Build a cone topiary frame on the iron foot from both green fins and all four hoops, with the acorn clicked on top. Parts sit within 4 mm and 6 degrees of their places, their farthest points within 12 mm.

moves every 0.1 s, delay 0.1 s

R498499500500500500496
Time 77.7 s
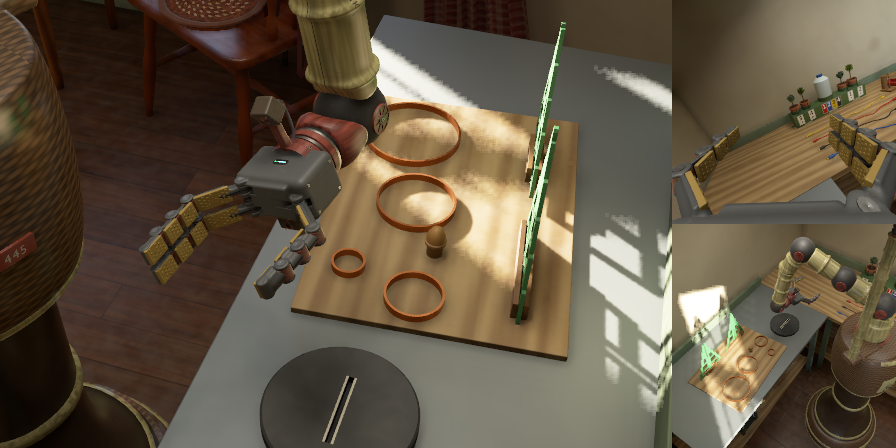C544 R472656393448507415420533551132e477550455

R505499507504501499500
R515498519511502499489
R527497532518503498500
R533498540523503498483
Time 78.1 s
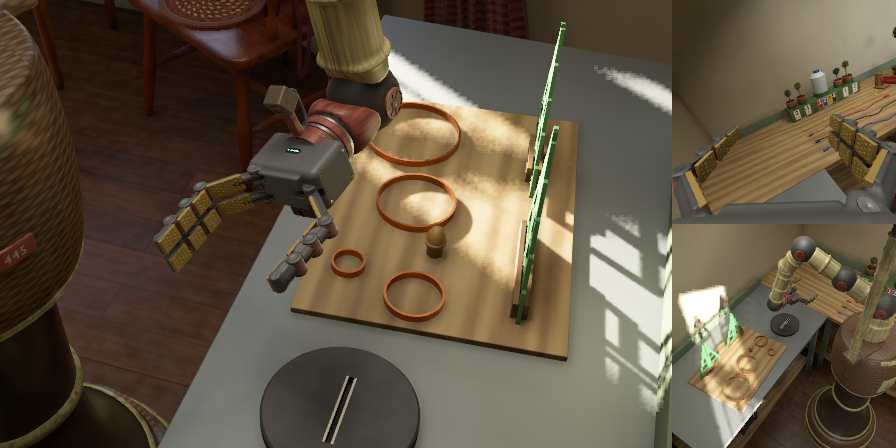C544 R478656399446518418422527557130e475545459

R537498544526503497500
R539498545528503496484
R539498545528502496500
R539498544528501495493
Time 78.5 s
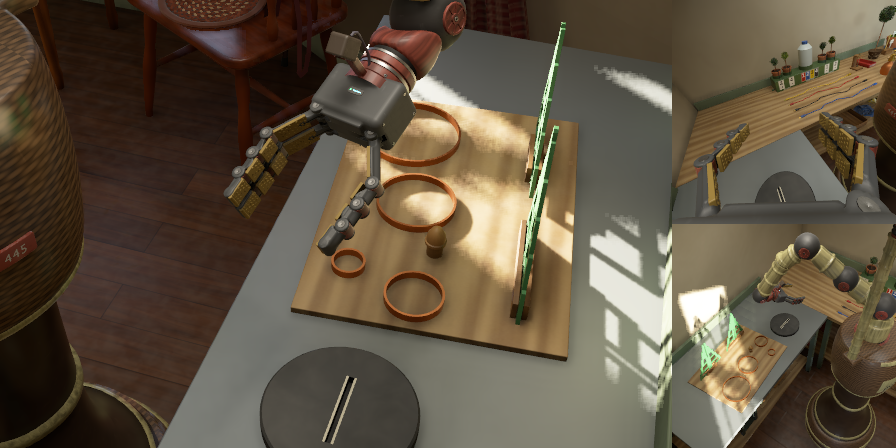C544 R494656417445549432425507566108e470536464

R539499545528500494500
R539499546527499494489
R539500547527498494500
R539501547527498493490
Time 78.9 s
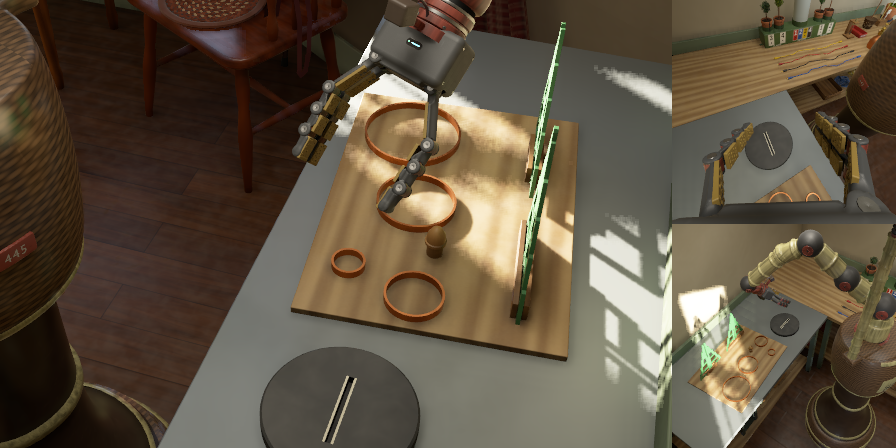C544 R509656433450571451424491565095e468533466

R539502546527498491500
R539503545527497491490
R539504545527497490500
R539505546526497489490
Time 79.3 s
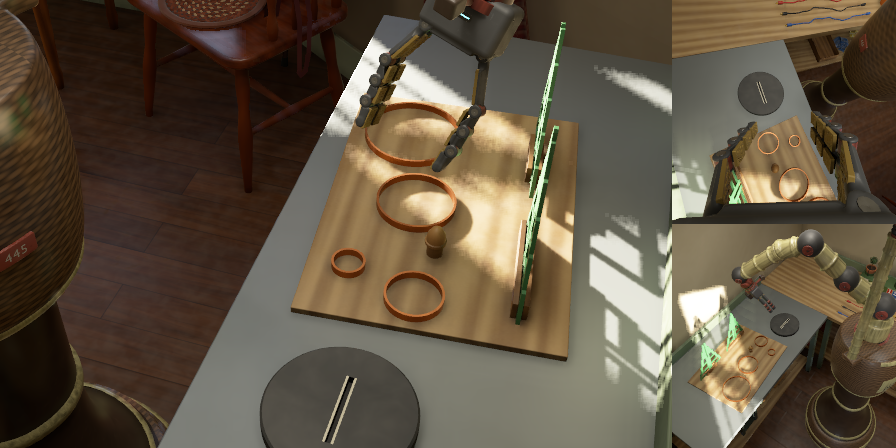C544 R526657452460589479420477556082e467533466

R539506546526496488500
R539507546525496487490
R539508545525496486500
R538510545525496486490
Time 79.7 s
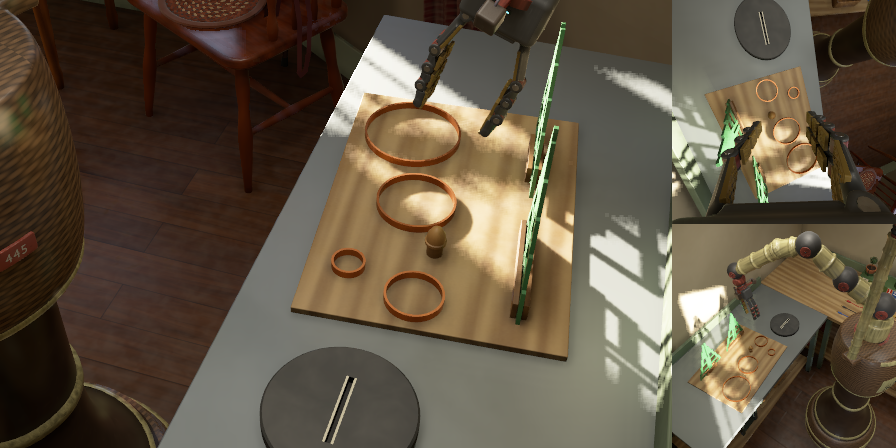C544 R543661471476597509414474543069e469536464

R538510545524496485500
R539511545524496484490
R539511545523496483500
R538511544523497482490
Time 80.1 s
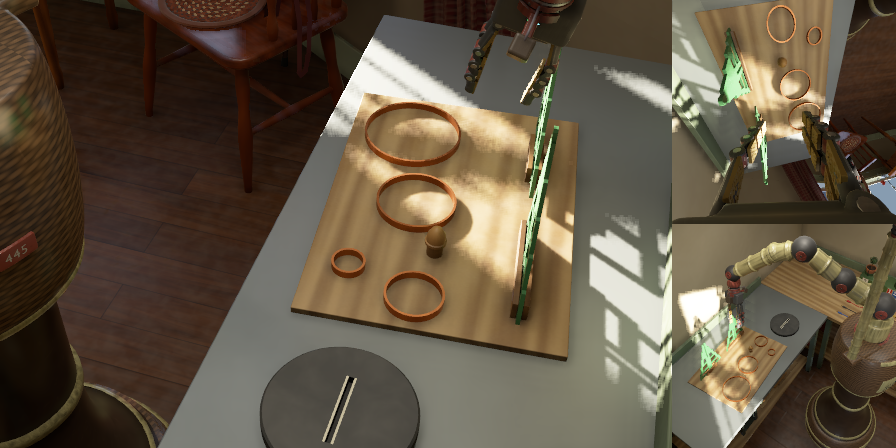C544 R560665489493592539407481530056e474543463

R537510543521498482500
R536510542520498482494
R532509538516499486500
R526508531509500491500
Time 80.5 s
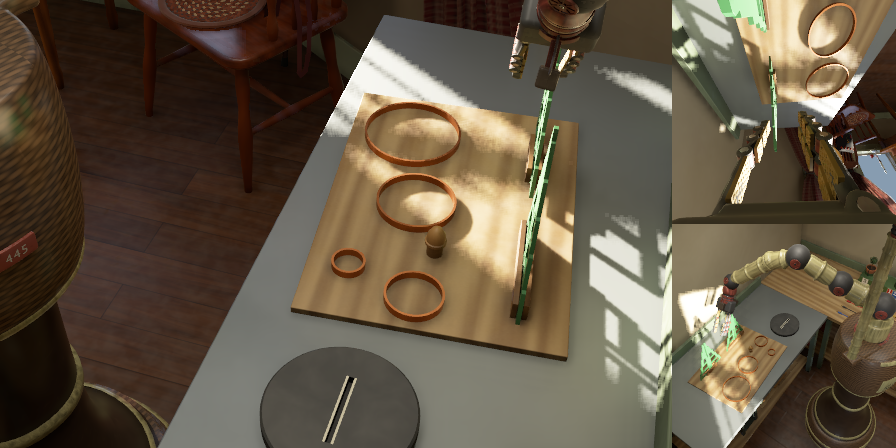C544 R576670507511577562403496523046e479554464

R519505523504501496500
R512503516
R505501508
R501499502501500499497
